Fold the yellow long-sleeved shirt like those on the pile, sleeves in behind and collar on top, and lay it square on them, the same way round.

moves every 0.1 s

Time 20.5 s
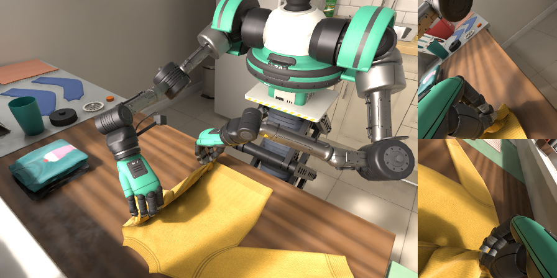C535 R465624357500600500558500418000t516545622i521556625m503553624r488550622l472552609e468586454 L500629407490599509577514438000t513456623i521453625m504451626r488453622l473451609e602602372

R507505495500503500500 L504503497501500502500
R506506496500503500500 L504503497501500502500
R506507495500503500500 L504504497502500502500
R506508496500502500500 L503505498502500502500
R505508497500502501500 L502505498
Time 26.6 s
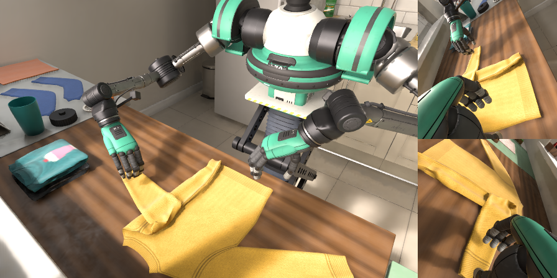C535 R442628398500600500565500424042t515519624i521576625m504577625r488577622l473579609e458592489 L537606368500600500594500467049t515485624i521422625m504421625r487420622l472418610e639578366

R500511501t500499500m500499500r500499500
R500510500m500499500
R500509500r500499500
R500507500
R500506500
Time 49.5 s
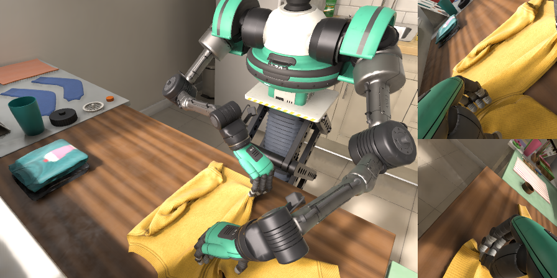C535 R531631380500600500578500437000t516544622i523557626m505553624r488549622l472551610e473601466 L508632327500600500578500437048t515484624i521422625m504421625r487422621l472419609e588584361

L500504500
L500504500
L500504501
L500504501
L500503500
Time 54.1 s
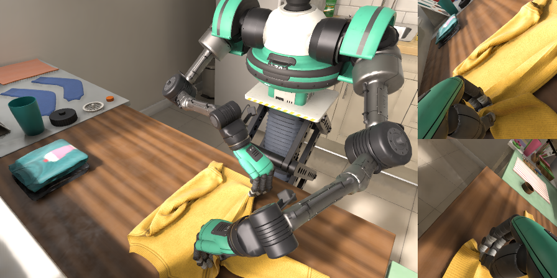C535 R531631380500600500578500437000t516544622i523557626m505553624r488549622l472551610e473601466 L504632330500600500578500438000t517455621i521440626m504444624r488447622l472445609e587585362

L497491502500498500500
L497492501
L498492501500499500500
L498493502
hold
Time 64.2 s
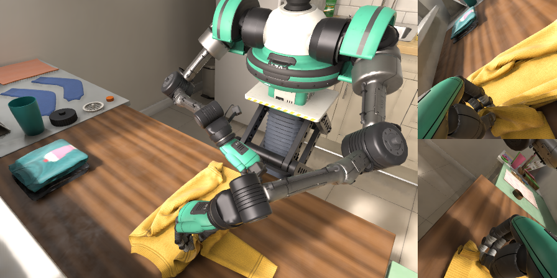C535 R527631385511599490577485438000t516544622i523557626m505553624r488549622l472551610e470603479 L494627336500600500588500452000t517455622i523441626m503444624r488448622l472446609e586586363

R506498496503500504500 L511495491500507500500
R505498496502500503500 L510497492500506500500
R505499496502500503500 L509499492500506500500
R505500496502500503500 L509500493500505500500
R505501496502500502500 L509501493500505499500
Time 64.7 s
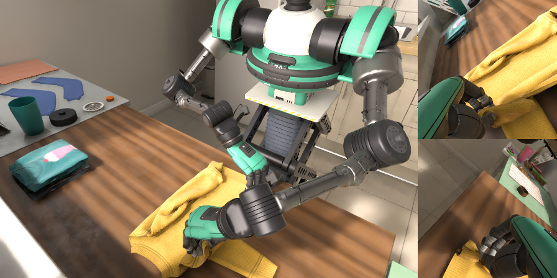C535 R529631382505600495577493437000t516544622i523557626m505553624r488549622l472551610e471602472 L500626332500600500582501442000t517455622i523441626m503444624r488448622l472446609e586583362

R505501497502500502500 L509504493500505499500
R504502497502500502500 L508505494500504500500
R504503497502500502500 L508506494500504500500
R504503497501500502500 L508507494500503500500
R504503498501500502500 L508508495500503500500
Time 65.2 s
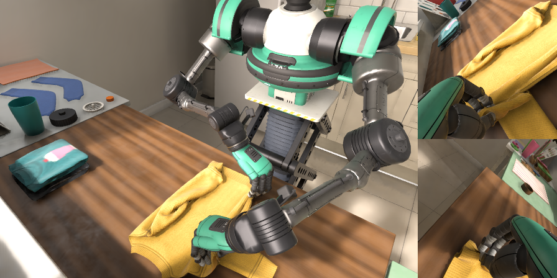C535 R531633381502600498578497437000t516544622i523557626m505553624r488549622l472551610e473602468 L504629329500600500577501436000t517455622i523441626m503444624r488448622l472446609e585583362

R504504498502500502500 L508510495
R503504498 L506511496499502500500
R501503499500500501500 L504507497
L501502499
L500500500
hold
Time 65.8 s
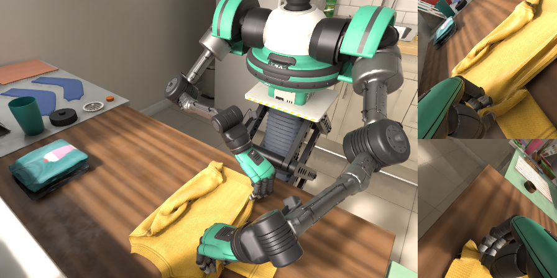C535 R532634380500600500578500437000t516544622i523557626m505553624r488549622l472551610e474602466 L506633327500600500576500435000t517455622i523441626m503444624r488448622l472446609e585583362

hold
hold
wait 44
R500498500 L499495501500499500500
R499496501500500499500 L497491503500498500500
R499495502 L496490504500497500500
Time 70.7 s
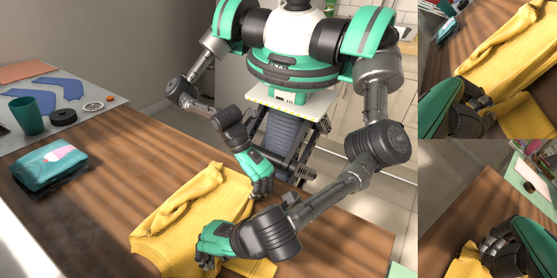C535 R532633380501600500578499437000t516544622i523557626m505553624r488549622l472551610e474602466 L505631328500600500577500436000t517455622i523441626m503444624r488448622l472446609e586583362

R498496502499500499500 L495491504500497500500
R498496502 L495491504500497500500
R498496502499500498500 L494492505501497500500
R497496502498500498500 L494494505501496500500
R497497503498500498500 L492494506500496500500
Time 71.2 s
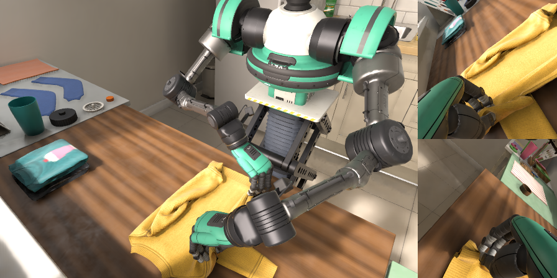C535 R531631381503600497577496437000t516544622i523557626m505553624r488549622l472551610e473602469 L502627330500600501581500441000t517455622i523441626m503444624r488448622l472446609e586583362

R496497504498500498500 L491494507500496500500
R496497504498500498500 L490495508500495500500e501499499
R496498504498500497500 L490497508500495500500
R495499504498500497500 L490497508500495501500
R495499504498500497500 L490499509500496501500
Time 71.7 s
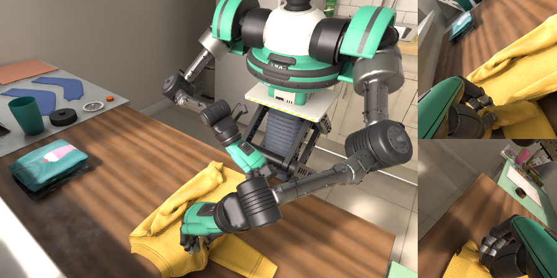C535 R528630383508599493577489437000t516544622i523557626m505553624r488549622l472551610e471603474 L497625335500600500586500449000t517455622i523441626m503444624r488448622l472446609e586584362

R495500504498500498500 L490501508500496500500
R495501504499500498500 L490502508500495500500
R495501504498500497500 L491502508500495500500
R496500504 L492503508500496500500
R496501504499500498500 L492504507499496501500
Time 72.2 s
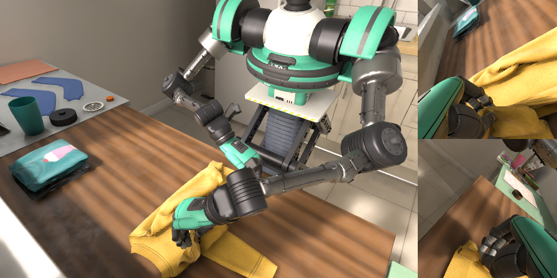C535 R526630385512599490577484438000t516544622i523557626m505553624r488549622l472551610e469603479 L492626339500600500590500456000t517455622i524441626m503444624r488448622l472446609e585585363

R496502504499500498500 L493504506500496501500
R496502503498500498500 L494503505500496500500
R497501502 L495503504500497500500
R497502503499500499500 L496504504500497500500
R498502503 L496505503500497500500
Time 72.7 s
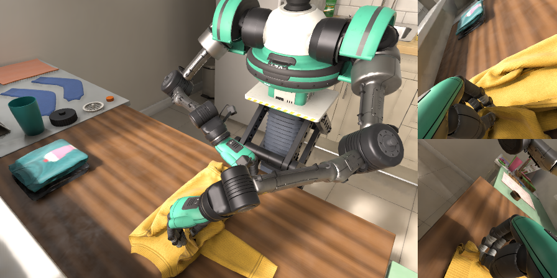C535 R524632387515598487576480438000t516544622i523557626m505553624r488549622l472551610e469604483 L488629341500600500593500462000t517455622i524441626m503444624r488448622l472446609e585587364

R498502502 L497504503500497500500
R499501501500500499500 L498503502
hold
Lt502478489
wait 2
R500501501 L500501501t501481491i496517494m501506498
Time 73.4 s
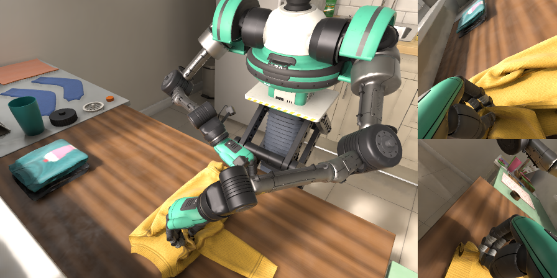C535 R524632387516598487576479438000t516544622i523557626m505553624r488549622l472551610e469604484 L488630342500600500593500464000t517454622i523441626m503444624r488448622l472446609e585588365

R500502501t502516492i497486494m500496498r500502500l500502500 L500502501t501485493i497515494m501505498
R499502501t500503499i497494498m500501500r500506500l500505500 L499502501t500490496i498513496m501504499r500499500l500499500
R499501501t499493502i498500499m500505501r500507500l502505499 L499501501t500502500i499506498m501500500r500495500l500495500
R499500501t499489502i499503499m500507501r500507499l500507500 L499500501t499510502i499500499m500497500r500492500l500494500
R499500501t500490502i500502500r500505500l500506500 L498500501t499510502i499500499r500494500l500494500
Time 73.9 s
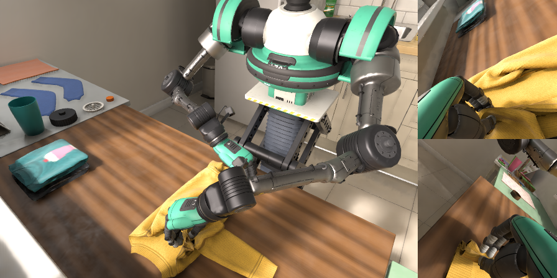C535 R523633387516598487576479438007t515536624i521558625m504559625r488557621l473558609e469604484 L487631342500600500593500464004t516461623i521442625m504442625r488442621l472441609e584588365

R498500502t500491501i500506500m500506500r500507500l500507500 L497499501t499513502i500495500m499493500r500493500l500493500
R498499502t500497500i500503500m500502500r500504500l500505500 L497499501t499506501i500497500m500497500r500497500l500496500
R498498502t500496500i500506500m500505500r500506500l500507500 L498499501t500506500i500494500m500495500r500494500l500494500
R498498502t500498500i500503500m500502500r500503500l499503500 L498499501t500501500i500498500m500498500r500497500l500497500
R498499502t500495500i500505500m500505500r500506500l500505500 L498498501t500505500i500495500m500495500r500495500l500495500
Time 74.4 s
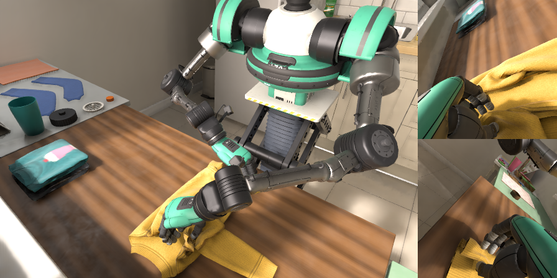C535 R522632388516598487576479438020t515529624i521565625m504565625r488565621l472567609e468603485 L486631343500600500593500464020t515471624i521436625m504436625r488435622l472433609e583588365

R498498502t500497500i500502500m500502500r500502500l500502500 L499497500t500502500i500498500m500497500r500498500l500498500
R498495501t500495500i500505500m500505500r500505500l500505500 L500494500t500505500i500495500m500495500r500495500l500495500
R498491501500501501500t500498500i500502500m500502500r500502500l500503500 L500490500t500502500i500498500m500498500r500498500l500498500
R498486502501502502500t500495500i500505500m500505500r500505500l500505500 L501485500t500505500i500495500m500495500r500495500l500495500
R498481502501502502500t500497500i500502500m500502500r500502500l500502500 L502481500t500503500i500498500m500498500r500498500l500498500
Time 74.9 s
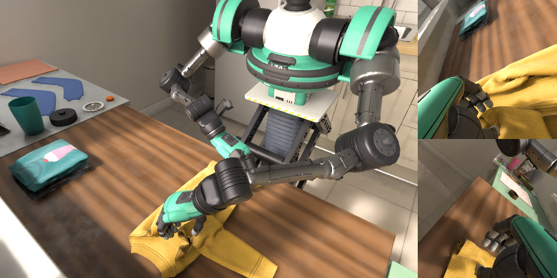C535 R521628389514598488575481436032t515523624i521571625m504571625r488571621l472573609e467602486 L486625343500600500593500464032t515476624i521430625m504429625r487429622l472427609e583587365

R498479502502503502500t500495500i500504500m500504500r500504500l500504500 L502479500t500505500i500495500m500495500r500495500l500495500
R498479502502503502500t500498500i500502500l500502500 L502480500t500503500i500498500m500498500r500498500l500498500
R497481502502504502500t500497500i500503500m500504500r500504500l500504500 L503483500t500504500i500497500m500497500r500497500l500496500
R497483503502504502500i500502500m500502500 L504487499i500498500r500498500
R495487504502504502500t501497500i500503500m500502500r500502500 L505492499
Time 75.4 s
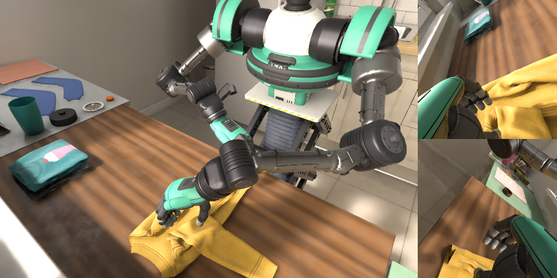C535 R519617391510599490571486431041t514519624i521575625m504575625r488576621l472578609e464599484 L487616343500600500593500464041t514481624i521425625m504425625r487425622l472422609e584584363

R494490505502505502500m500502500r500502500l500502500 L507495498500501500500
R491491507502505501500t500498500 L510497497
R488491509502505501500t500498500i500502500m500502500r500502500l500502500 L513497496500502500500i500499500m500499500r500499500
R485492512502506502500 L517498494
R483492514502507502500t500498500l500501500 L519498493500502499500
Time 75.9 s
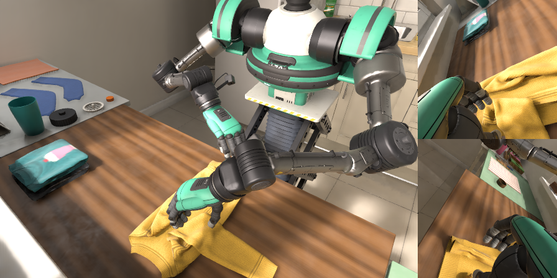C535 R512613396506600493563491423046t515516624i521578625m504578625r488578621l472580609e461596487 L494615340500600500592500462043t514482624i521424625m504424625r487424622l472422609e589584361

R480492515502508502500m500501500r500501500l500501500 L522498492500503499500e517497495
R478493516502508502500i500501500m500501500r500501500l500501500 L525498491500504500500
R475495518503509501500t500499500 L528498490501504500500
R474495520503509501500m500501500r500501500l500501500 L529499489501504500500
R472495521503509501500 L531499488500505500500
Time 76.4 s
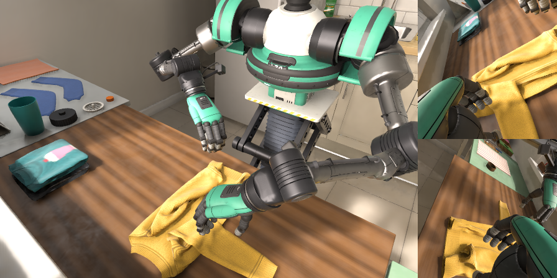C535 R499610406502600496550496414049t515515624i521579625m504579625r487579621l472581609e457590500 L509614335499600500589500455043t514482624i521424625m504424625r487424622l472422609e600584359

R470496522503510502500 L533499488500505499500
R469498523503511502500 L534499487500505500500
R471499522502510501500 L533500488500505500500
R481499514501506500500 L521500492
R494499505501502500500
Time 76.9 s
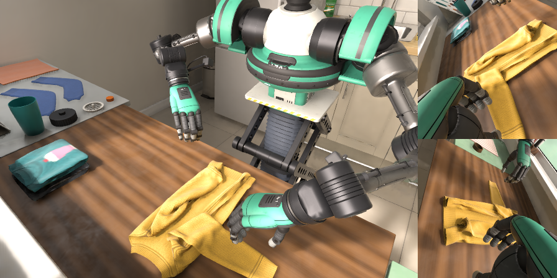C535 R486609416500600499536499407049t515515624i521579625m504579625r487580621l472582609e455580517 L524614330499600499586500449043t514482624i521424625m504424625r487424622l472422609e610583359

R499500500
L500500500
hold
hold
hold
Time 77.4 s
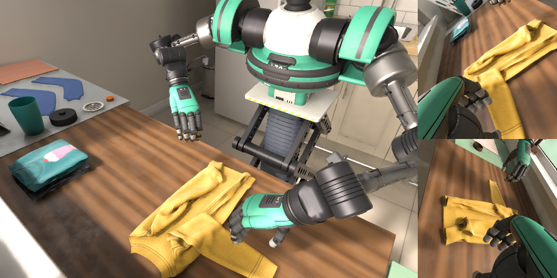C535 R486609416500600500536500407049t515515624i521579625m504579625r487580621l472582609e455580517 L524614330500600500586500449043t514482624i521424625m504424625r487424622l472422609e610583359

hold
hold
L503511499500502500500
L505523498500503500500i500501500r500501500
L504527498500503500500
L503524498500502500500
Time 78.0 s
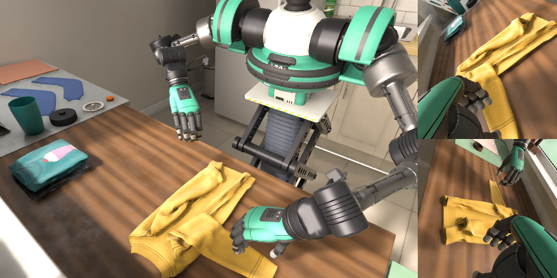C535 R486609416500600500536500407049t515515624i521579625m504579625r487580621l472582609e455580517 L525623329500600500584500446042t515482624i521425625m504424625r487424622l472422609e610585360

L503520499500502500500
L502516499
L501514500
L500511500
L500509500
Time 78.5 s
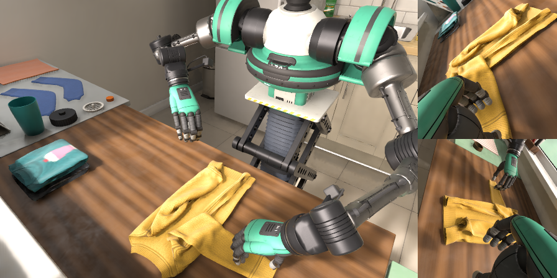C535 R486609416500600500536500407049t515515624i521579625m504579625r487580621l472582609e455580517 L526631328500600500583500444042t515482624i521425625m504424625r487424622l472422609e610588362

L500509500
L501508500
L500506500
L500504500
L500502501
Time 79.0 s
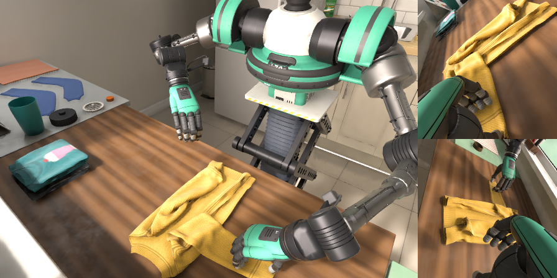C535 R486609416500600500536500407049t515515624i521579625m504579625r487580621l472582609e455580517 L526634328500600500583500444042t515482624i521425625m504424625r487424622l472422609e610589362

hold
L500502500
Lt501499500i500499500
Lm500501500
Lt501497500i500502500m500502500r500502500l501503500
Lt501495500m500501500r500505500l501506500
Lt501487498i500506499m500502500r500505500
Lt502481496i500510498m500504499r500504500l500504500
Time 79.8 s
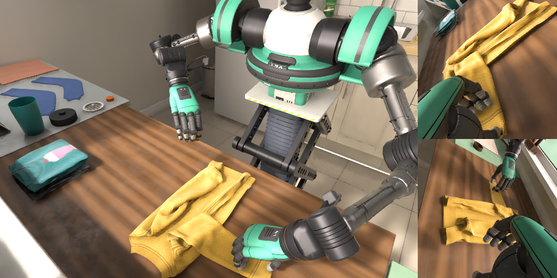C535 R486609416500600500536500407049t515515624i521579625m504579625r487580621l472582609e455580517 L526635328500600500583500444031t515474623i521429625m504426625r487429622l473428609e610589362

Lt502481495i499510498m500506499r500503500l500503500
Lt501488497i499508499m500505499r500504500l500503500
L501500500t500495499m500504500r500504500l500504500
Lt499500501m500503500r500504500l500504500
Lt499500501i500503500m500503501r500504500l500504500
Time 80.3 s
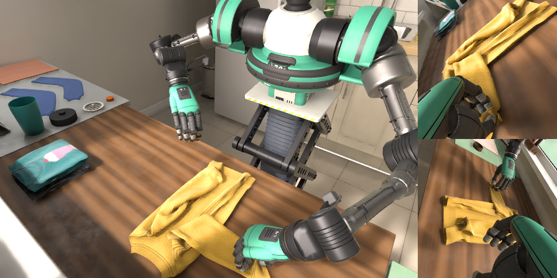C535 R486609416500600500536500407049t515515624i521579625m504579625r487580621l472582609e455580517 L526635328500600500583500444009t516460620i520439623m504434624r487435622l473433609e610589362

Lm500503500l500503500
Lt500496499i500504500m500503500r500503500l500503500
L500500500m500503500r500503500l500503500
Lt501494498i500505499m500503500r500503500l500503500
Lt501492497i500506498m500504499r500503500l500503500
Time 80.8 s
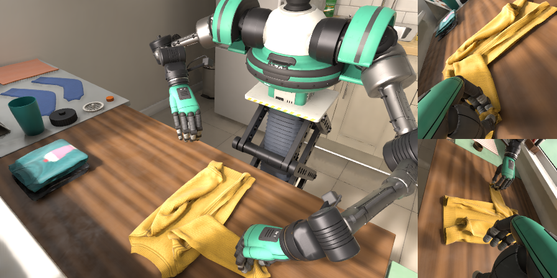C535 R486609416500600500536500407049t515515624i521579625m504579625r487580621l472582609e455580517 L526635328500600500583500444003t516458620i520442624m504439624r487440622l472438609e610589362

Lt501489496i500508497m500504499
Lt502486494i500510497m500504499r500502500l500502500
Lt502484493i500511496m500504499
Lt502482492i500513496m500504499r500502500l500502500
Li499514495m501504499r500502500
Lt502481491i499515495m501505499r500502500l500502500
Lr500502500l500502500
Lt502480490i499516494m500505498r500502500l500502500
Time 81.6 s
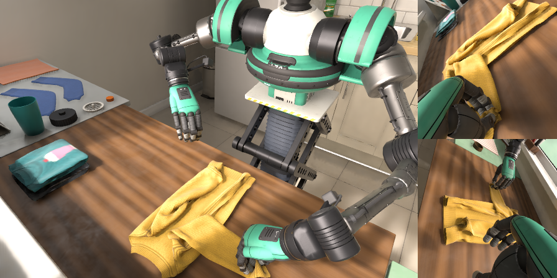C535 R486609416500600500536500407049t515515624i521579625m504579625r487580621l472582609e455580517 L526635328500600500583500444000t517456621i521441625m505443624r487445622l472443609e610589362

Li499516494m500505498r500502500
Ll500501500
Lt502479490m500505498
Li499517494l500501500
Lr500501500
Lt502478489m500506498l500501500
Li500518493r500501500
L500500500r500501500l500501500
L499493501t502477489m501506498
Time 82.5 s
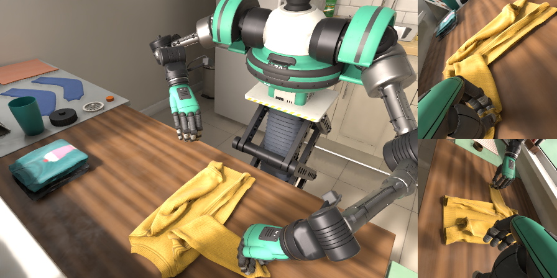C535 R486609416500600500536500407049t515515624i521579625m504579625r487580621l472582609e455580517 L526634328500600500583500444000t517456622i523442626m504445624r487448622l472445609e610589362

L498485502r500501500l500501500
L497480502500499500500e502492496
L496480503500498500500m500507497r500501500
L495480504500497500500t502477489l501501500
L495480505500497500500i497519493
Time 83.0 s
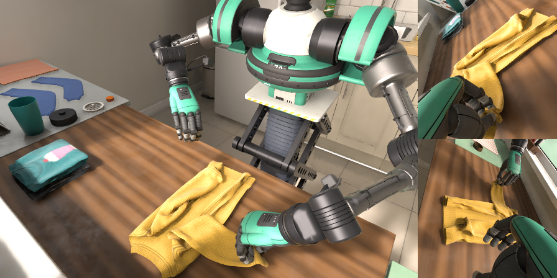C535 R486609416500600500536500407049t515515624i521579625m504579625r487580621l472582609e455580517 L524625330500600500585500447000t517455622i523442626m504445624r487449622l472447609e610586361

L494478505500496500500r500501500
L492477506500495500500t501477488i496520492m501507497l500501500
L491475508500495500500t501476488r500501500
L490474510501494500500i496520492r500501500l500501500
L488474512501492500500
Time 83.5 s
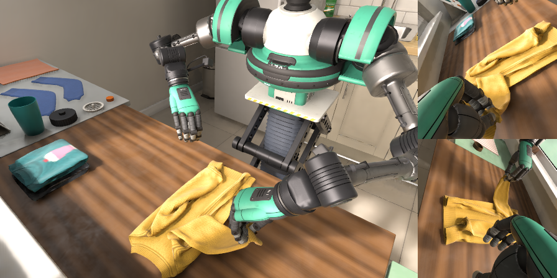C535 R486609416500600500536500407049t515515624i521579625m504579625r487580621l472582609e455580517 L520612334500600500589500455000t517455622i521441627m504446625r487450622l473448609e610583359

L487474513500491500500i498521491
L487476514500491500500i499522491
L487478514500491500500
L487482514500490500500m501507497
L487486514500489500500
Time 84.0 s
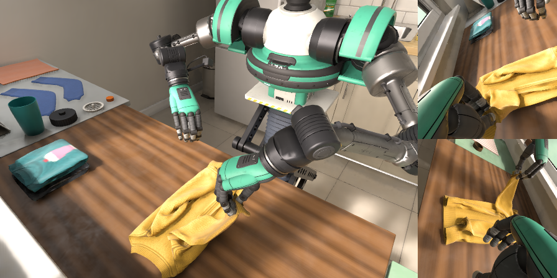C535 R486609416500600500536500407049t515515624i521579625m504579625r487580621l472582609e455580517 L513600341500600500596500472000t516455622i516441626m504446625r487450622l473448609e608581358

L489491515500488501500
L490496517500488501500e502499500
L492500519500487500500
L494502521500485500500
L496506524500484500500
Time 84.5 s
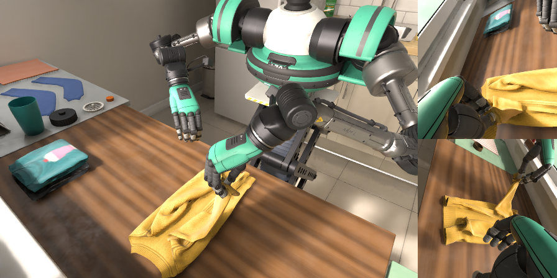C535 R486609416500600500536500407049t515515624i521579625m504579625r487580621l472582609e455579517 L508598349500600500600500493000t516455623i516441626m504446625r487450622l473448609e608582358

L498507525500484500500
L499507525500484500500
L501508525500485500500
L502509523501486500500
L503509520501487500500
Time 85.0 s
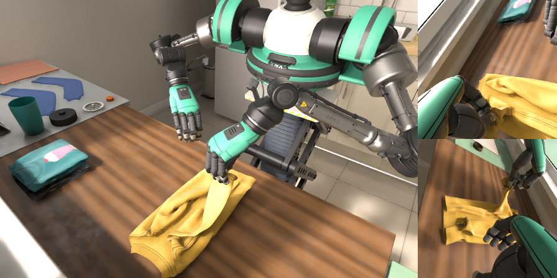C535 R486609416500600500536500407049t515515624i521579625m504579625r487580621l472582609e455579517 L507603364500600500597500525000t516455623i516441626m504446625r487450622l473448609e609586360

L503510518500489500500
L504511516500490500500
L504513515500491500500
L504514514500491499500
L505516514500492499500
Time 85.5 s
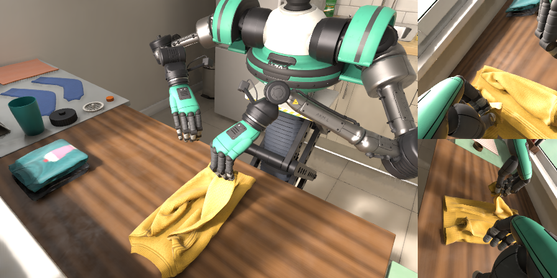C535 R486609416500600500536500407049t515515624i521579625m504579625r487580621l472582609e455579517 L509609372500600500591500542000t516455623i516441626m504446625r487450622l473448609e609590363

L505517513500492500500
L505519513500493500500
L505519512500493500500
L506521511500494500500
L506520509500496500500e506506504
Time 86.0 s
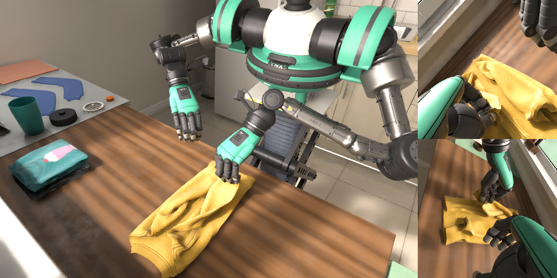C535 R486609416500600500536500407049t515515624i521579625m504579625r487580621l472582609e455579517 L512620379500600500583500555000t516455623i516441626m504446625r487450622l473448609e611596367

Re498497500 L504512505500498500500
L502504502
hold
hold
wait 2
L500501504
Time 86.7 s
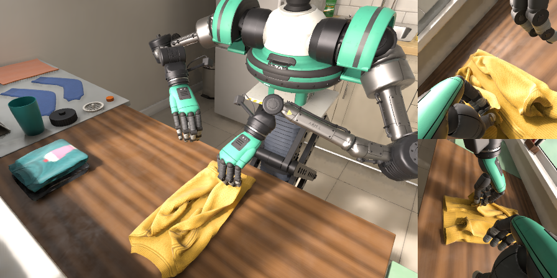C535 R486609416500600500536500407049t515515624i521579625m504579625r487580621l472582609e454579517 L513624381500600500582500557000t516455623i516441626m504446625r487450622l473448609e612597368

L500502509500499500500
L501503510
L501503509
L501504507
L501504506
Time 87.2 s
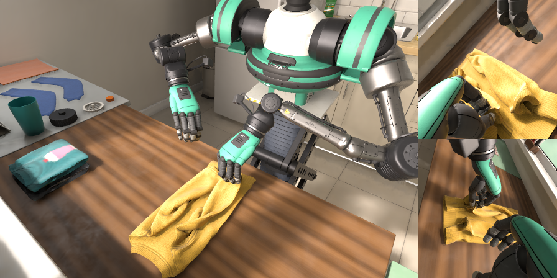C535 R486609416500600500536500407049t515515624i521579625m504579625r487580621l472582609e454579517 L513626385500600500582500558000t516455623i516441626m504446625r487450622l473448609e611599369

L501504506
L501504505
L501505504
L501505503
L501505503
